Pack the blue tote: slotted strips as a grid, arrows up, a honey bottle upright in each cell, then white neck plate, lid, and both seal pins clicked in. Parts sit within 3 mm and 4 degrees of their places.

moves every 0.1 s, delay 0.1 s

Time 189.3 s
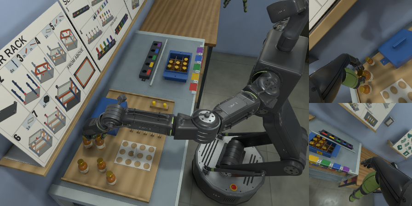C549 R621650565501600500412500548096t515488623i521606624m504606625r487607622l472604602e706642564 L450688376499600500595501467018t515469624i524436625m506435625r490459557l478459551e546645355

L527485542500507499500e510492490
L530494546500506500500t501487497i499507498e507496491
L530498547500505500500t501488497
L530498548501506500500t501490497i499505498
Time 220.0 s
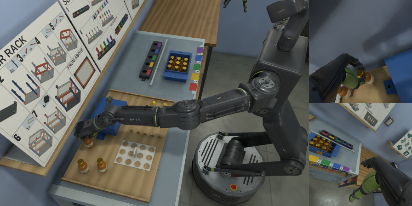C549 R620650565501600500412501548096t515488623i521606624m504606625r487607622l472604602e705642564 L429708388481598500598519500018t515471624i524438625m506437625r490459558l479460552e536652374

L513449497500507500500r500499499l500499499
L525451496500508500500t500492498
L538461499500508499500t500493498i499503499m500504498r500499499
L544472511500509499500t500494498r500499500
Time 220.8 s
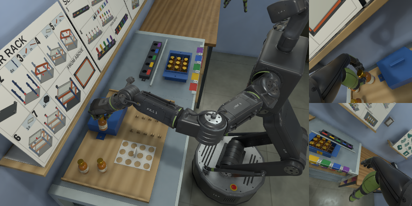C549 R621649564501600500412500548096t515488623i521606624m504606625r487607622l472604602e705642564 L452683396481598503596519480019t515472624i523438625m507437625r490458557l478459552e550642351

L534499545501508499500i499506498m499507497l500500499
L534499545500508499500t501489497i499505498r499499499e498494504
L535499545500508499500t501492498i500504499m500505498
L535498545500507499500t500494498i500503499m500504498
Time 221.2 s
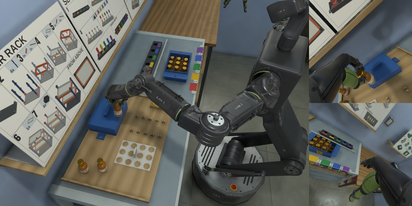C549 R621650565501600500412500548096t515488623i521606624m504606625r487607622l472604602e705642564 L468683418482598505593518469018t515471624i523438625m506437625r490457556l478459551e551641351

L534499544500507499500m500503499
L533499544500508499500i499502499r500501501l501500501
L534499544500508499500t500492498e491489516
L534498544501507500500t501490497i499504499m500505498e490488519
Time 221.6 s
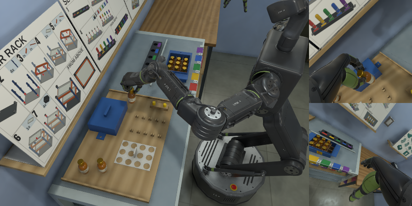C549 R621650565501600500412500548096t515488623i521606624m504606625r487607622l472604602e705642564 L481683435484598507590517460019t515472624i524438625m506437625r489457556l478459551e548639355

L534498544501507500500t501488497i499505499r500499499e489489522
L534499544500508499500t501488497m500506498l500500499e488490526
L534498544500508499500t501487497i499506498m500507497e488490528
L534498543500508499500t501488497e489490530
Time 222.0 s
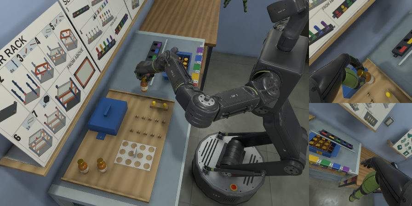C549 R621650565501600500412500548096t515488623i521606624m504606625r487607622l472604602e705642564 L495683455485599509585517450018t515471624i523438625m506437625r490457557l478459552e543634364

L534499543500507500500t500489498m500506498e490488533
L534499543500507500500t500490498i500504499m500505498
L534498543501508500500
L534499543501508499500t501491497i500503499m500504498
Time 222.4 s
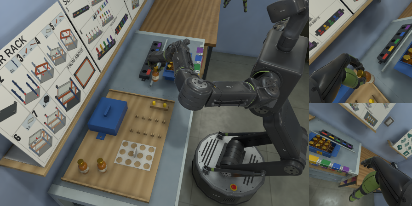C549 R621650565501600500412500548096t515488623i521606624m504606625r487607622l472604602e705642564 L509682474486599510579517441018t515471625i523439625m506437625r490457556l478459551e538630378

L534498543500507499500t500493498i499502499e495492542
L533498543500507500500t500495499i499502500m500503499r500501501l501500501e498490544
L534498543501507500500t500493499r500501502l501500502e500493543
L534499542501507499500t501490497i500504499m500505498r500500501l501500501e502496543
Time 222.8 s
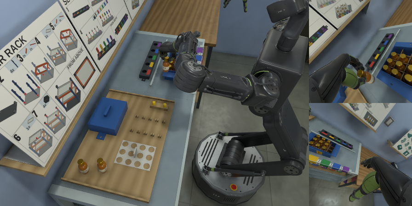C549 R621650565501600500412501548096t515488623i521606624m504606625r487607622l472604602e705642564 L523682494488599511572516433019t515471624i523438625m506437625r490457556l478459551e536626396

L533498542501508499500t501491498e505497544
L533497542501508500500t500494498i500503499m500504499r500500499e507498544
L533498542500507500500t500495499i499502499m500503499e509500545
L534499543500507500500r500501500e512501546
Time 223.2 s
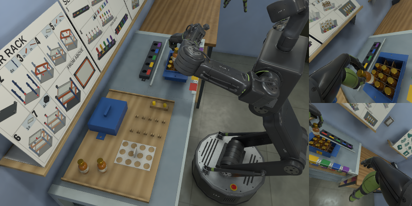C549 R621650565501600500412500548096t515488623i521606624m504606625r487607622l472604602e705642564 L539682516490599513564516424019t515471624i524439625m507437625r490457557l479459552e539625420

L534500542501506500500t500493499r500500501l500500501e515502544
L532504540501507500500t501492498e515507541
L529509536501507499500t501491498i500503500m500504499e514510537
L519514523501506500500t501492498r500500499l500500499
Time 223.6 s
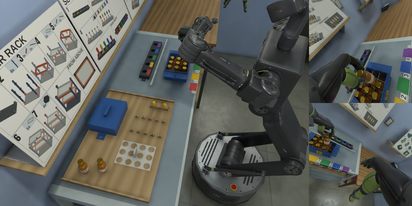C549 R621650565501600500412500548096t515488623i521606624m504606625r487607622l472604602e705642564 L551683532491599513557516419019t515471625i523438625m507437625r490458558l478459553e543626434

L508517509501504500500t500493498
L501512500t500494499i499503499
L500504498501501500500t500496499i499502499m500503499r500500501l501500501
Lt500497499r500501502l501501502
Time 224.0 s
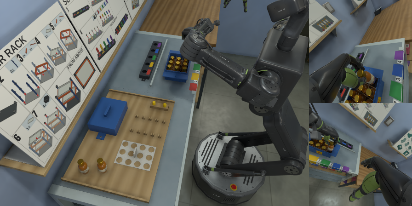C549 R621650565501600500412500548096t515488623i521606624m504606625r487607622l472604602e705642564 L556690539493599514551516416019t515472625i524438626m507437626r490458557l478459552e545631440

Lt500497499i500501500m500502499r500501503l501501503
Lt500497499r500501503
Lt500495499l500500502
Lt500494499
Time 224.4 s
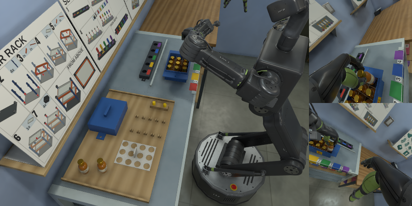C549 R621650565501600500412500548096t515488623i521606624m504606625r487607622l472604602e705642564 L556690539493599514551516415020t515472624i524438626m507437626r490459561l479460555e545631440

hold
L499498498t500495499i500502499r500500499l501500500
L499498498t500496499
Lt500497499i500501499r499500500
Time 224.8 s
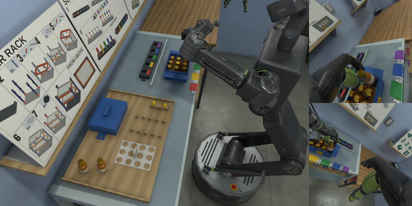C549 R621650565501600500412500548096t515488623i521606624m504606625r487607622l472604602e705642564 L556690539493599514551516416019t515472625i524438625m507437626r490459561l479460555e545631440

Lt500496499r500500501
Lt501494499i499502500m499503499
Lt501491498i499503499m499505498r500500499l500500499
Lt501490498i499505499r500500497l500500498
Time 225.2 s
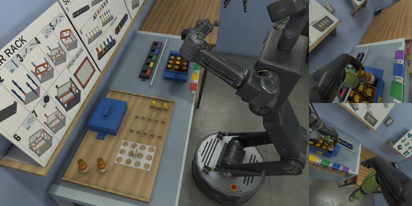C549 R621650565501600500412500548096t515488623i521606624m504606625r487607622l472604602e705642564 L556690539493599514551516416019t516471624i524438626m506437626r490459561l479460555e545631440

Lm500506498
Lt500492498i499504499m500505498r500499497l500499498
Lt500493498l500499498
Lt500494499i500502499m500503499l500499499
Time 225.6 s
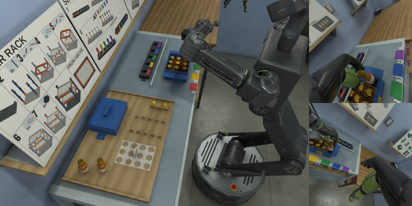C549 R621650565501600500412500548096t515488623i521606624m504606625r487607622l472604602e705642564 L556690539493599514551516416018t515471625i523439625m506437625r490458558l478459553e545631440

L500500498499500500500t500495499r500500501l501500500
L500504499496500500500l501501501
L499509500495499500500r500500502l501501502
L499512500t500495499
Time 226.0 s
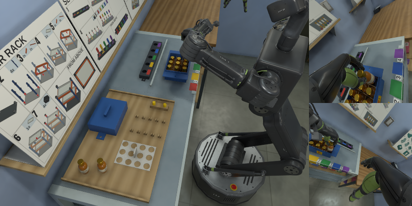C549 R621650565501600500412500548096t515488623i521606624m504606625r487607622l472604602e705642564 L556692539493599510552512415019t515472625i524439625m506437625r490458559l479460553e546632442

L500514499499500500500r500500502
L501515498l500500501
L501515498e501507505
L501518498e501508505
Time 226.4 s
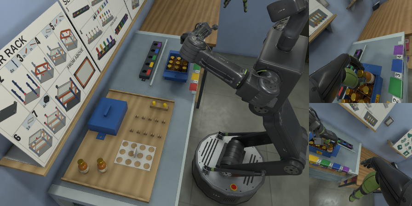C549 R621650565501600500412500548096t515488623i521606624m504606625r487607622l472604602e705642564 L555699539493599509552511415019t515472625i524439625m506437625r490458560l479460555e545635443

L501522499e501512506
L500525499e498522505
L500524498e496529503
L500518498
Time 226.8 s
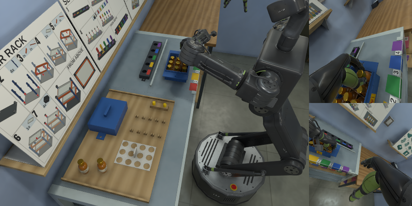C549 R621650565501600500412500548096t515488623i521606624m504606625r487607622l472604602e705642564 L555710539493599509551511415019t515472625i524439625m506437625r490458561l478460555e544644444

L500511498
hold
Lt501496499i499501500
Lm500503499r500501501
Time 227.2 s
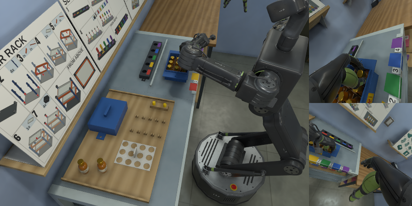C549 R621650565501600500412500548096t515488623i521606624m504606625r487607622l472604602e705642564 L555713539493599509551511415018t515472625i524439625m506437625r490458561l478460555e544646444

Ll500500501
L501500499t501498500i500501500m500502500
Lt500499500i501500500m500501500r500499499l500500499
Lt500502500i500498500m500498500r500499499l500500499
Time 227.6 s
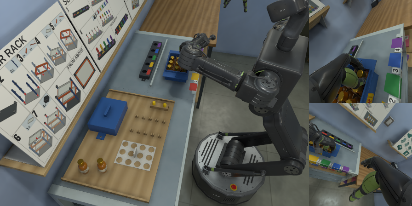C549 R621650565501600500412500548096t515488623i521606624m504606625r487607622l472604602e705642564 L555713539493599509551511415019t514472625i523439625m506437626r490459562l478460556e544646444

Lt500504500i500496500m500496500
Lt501506500i500492500m500493499r500500501l500500501
Lt502507500i500490500r500501503l500500502
Li501489501m500497499r500502503
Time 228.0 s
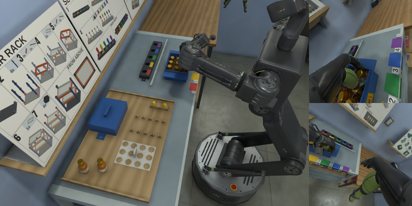C549 R621650565501600500412500548096t515488623i521606624m504606625r487607622l472604602e705642564 L555713539493599509551511415024t513473624i523437624m506430625r490459562l478460555e544646444

Lt503508500i501489501r500501503l500500502
L501495499t503508501i501489502
L501484499i501489502r500500502l500500502
L500471496500498500500t503510501m500497500l501501502
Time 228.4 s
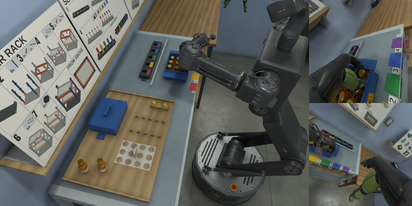C549 R621650565501600500412500548096t515488623i521606624m504606625r487607622l472604602e705642564 L555712539493599509551511415033t514477624i524427625m506430625r490460564l478460557e544646444

L494461488500496500500t501505500i500501500l501501502e498474489
L487461477499494499500t499499500i500503500
L478472463499493499500t499496500
L473485454499494499500
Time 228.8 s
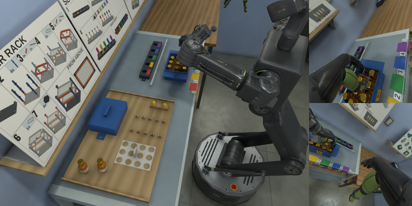C549 R621650565500600500412500548096t515488623i521606624m504606625r487607622l472604602e705642564 L550696530493599507558510419039t516481624i524427626m506427625r490460566l479461559e541635435

L471494452500494499500e484493456
Re502498499 L471498451500494499500e487495454
L472499451499495500500e490497455
L472499450499495500500e492500452
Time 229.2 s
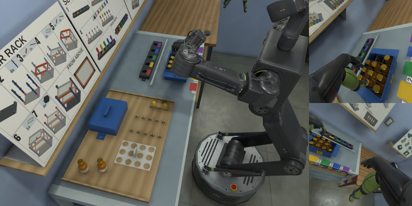C549 R621650565501600500412501548096t515488623i521606624m504606625r487607622l472604602e705642564 L539695512494600507564510424037t516480624i524427626m506427625r490460566l479461559e536634420

L472499451499494499500e495501452
L471500451499494499500e498502452
L471500451499494499500e501503452
L471499451499495500500e505503452
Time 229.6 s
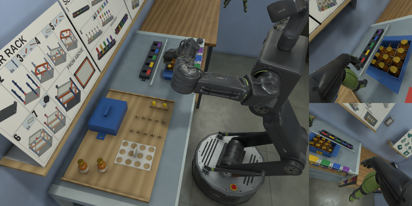C549 R621650565501600500412500548096t515488623i521606624m504606625r487607622l472604602e706641564 L526695488494600506571508430037t515480624i524427626m506427625r490460566l479461559e534634393

L471500450499495500500e508505452
L471499450499494499500e510507454
L471499450499494499500e513506455
L472499451499494499500
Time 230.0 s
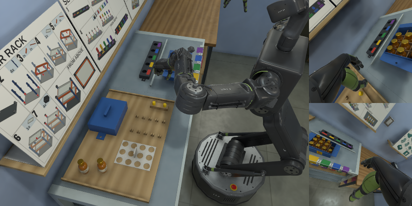C549 R621650565501600500412500548096t515488623i521606624m504606625r487607622l472604602e706642564 L515695469495600504576507436037t515480624i524427626m506427625r490460566l479461559e537636377

L472499452499494499500
L471499451500494500500
L471500451500495500500
L471500451499495500500e518508472
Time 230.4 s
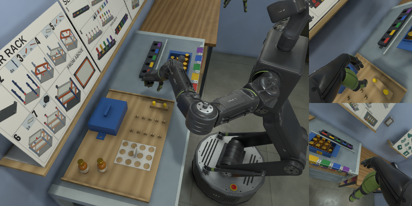C549 R621650565501600500412500548096t515488623i521606624m504606625r487607622l472604602e706642564 L501695446495600504582506443037t515480624i524427626m506427625r490460566l479461559e546642356

L471499452499494499500e517506476
L471499451499494499500e517508478
L471500452499494499500e516509480
L471499452499494500500e514508484
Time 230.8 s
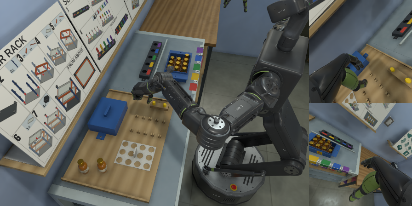C549 R621650565501600500412500548096t515488623i521606624m504606625r487607622l472604602e705642564 L489696425497600502587504450037t515480624i524427626m506427625r490460566l479461559e553646347

L471498451500494500500e512506487
L472499452500494500500
L471500452499494499500
L471500452499494499500
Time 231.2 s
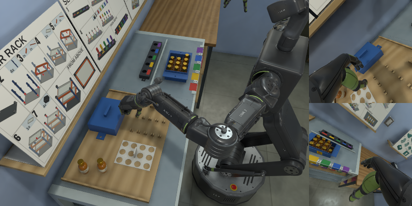C549 R621649565501600500412500548096t515488623i521606624m504606625r487607622l472604602e705642564 L479695406497600502590503457037t515480624i524427626m506427625r490460566l479461559e557648343

L471499452499495500500
L472500451499495500500
L472499452499494500500
L471500452499494500500
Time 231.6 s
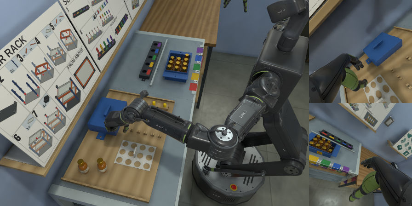C549 R621649565501600500412500548096t515488623i521606624m504606625r487607622l472604602e705642564 L465696382499600501594501465037t515480624i524427626m506427625r490460566l479461559e557649343

L471500453500495500500e488495512
L473503454499495500500
L474506457499494500500
L480512467499494499500
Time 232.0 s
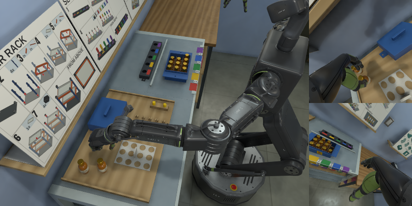C549 R621649564501600500412500548096t515488623i521606624m504606625r487607622l472604602e705642564 L453697362500600501596500473037t515480624i524427626m506427625r490460566l479461559e551648349

L490516482499496500500
L497515494
L501508499
L501502500
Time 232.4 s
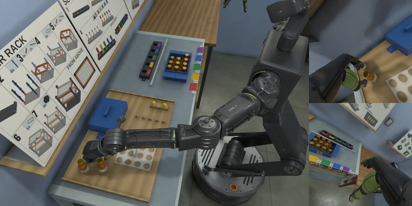C549 R620649565501600500412500548096t515488623i521606624m504606625r487607622l472604602e705642564 L450703358500600500597500476037t515480624i524427626m506427625r490460566l479461559e548650352

hold
hold
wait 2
L501499501
L502499502
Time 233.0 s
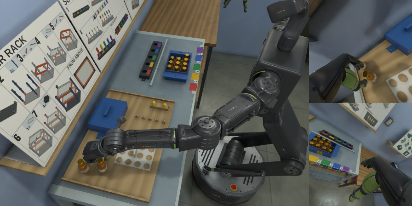C549 R621649565501600500412500548096t515488623i521606624m504606625r487607622l472604602e705642564 L450703358500600500597500476037t515480624i524427626m506427625r490460566l479461559e548650352

hold
L502498501
hold
hold
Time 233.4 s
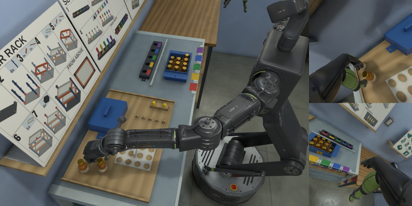C549 R621649565501600500412500548096t515488623i521606624m504606625r487607622l472604602e705642564 L451703358500600500597500476037t515480624i524427626m506427625r490460566l479461559e549650352

L501507500
L500516501501499500500
L500519501
L501517500
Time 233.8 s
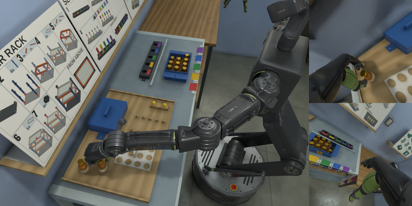C549 R621649565501600500412500548096t515488623i521606624m504606625r487607622l472604602e705642564 L451708358500600500597500477037t515480624i524427626m506427625r490460566l479461559e548651352

L501510500
hold
hold
Lt500494500i500506500m500505500
Lt500490500m500510500
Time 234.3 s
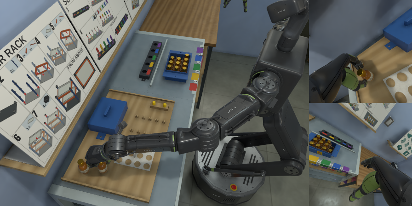C549 R621649564501600500412500548096t515488623i521606624m504606625r487607622l472604602e705642564 L451712358500600501597500477037t515480624i524427626m506427625r490460566l479461559e548653352

Lt499493500i500506500
Lt499496500i500506500m500505500
Lt500497499i500503499m500501499
Lt501488496i499506498m500504498r500499498l500500498
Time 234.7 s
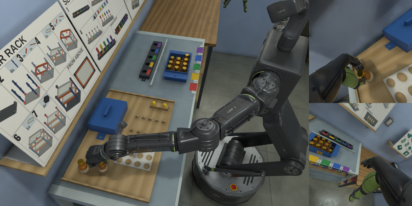C549 R621649565501600500412500548096t515488623i521606624m504606625r487607622l472604602e705642564 L451712358500600501597500477022t515472625i524434626m506435625r490460566l479461559e548653352

Lt501487496m500505498r500500497
Li499505499m500506498l501500497
Lt501486496i499507498m499508497r500500497
Lt501484495i499509497m499510496r500500497l501499497
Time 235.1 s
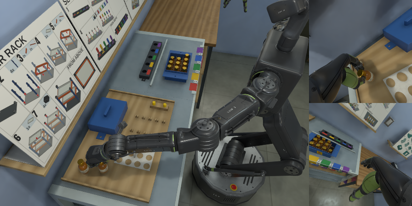C549 R621649564501600500412500548096t515488623i521606624m504606625r487607622l472604602e705642564 L451712358500600501597500477018t515469623i524436625m506435625r490460563l479461557e548653352

hold
L501496501t501483495r500500497l500500498
L501484501500501500500t501484495m500509497l500500498
L501470500500502500500i499507498r500499497l500500498
